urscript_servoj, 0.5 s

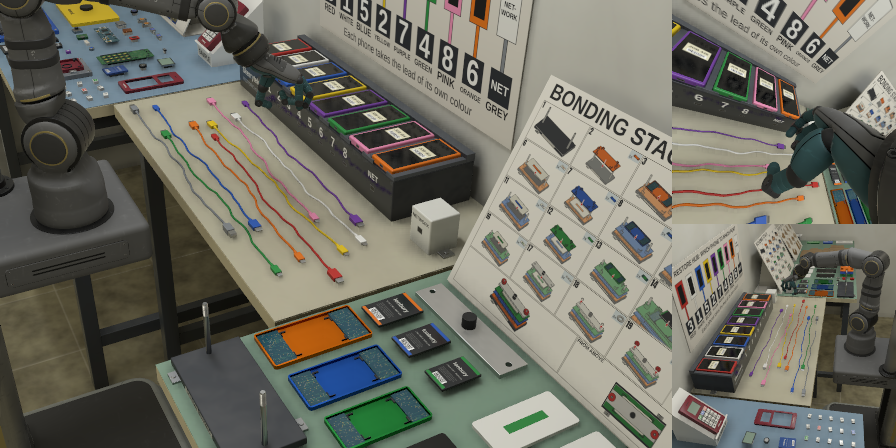R joints 31 -12 6 116 0 40 10, 424 -149 181, 3 8 -100, 84 -54 -1, 27, tips 13 11 92, 13 66 92, 5 37 63. Torso joints 475. Base. Camera -147 -1376 802, 41 74 -54, 88 -47 2
servoj([0.5402, -0.2161, 0.1081, 2.0214, 0.0016, 0.7010, 0.1718])
rq_move(169)
set_thumb([0.013, 0.011, 0.092])
set_index([0.013, 0.066, 0.092])
set_middle([0.005, 0.037, 0.063])
set_torso([0.475])
set_base([0.000, 0.000, 0.0000])

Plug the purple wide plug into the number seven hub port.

servoj([0.6856, -0.0082, 0.3649, 1.9963, -0.6175, 0.7268, 1.3860])
rq_move(218)
set_thumb([0.014, 0.019, 0.090])
set_index([0.015, 0.054, 0.090])
set_middle([0.005, 0.037, 0.062])
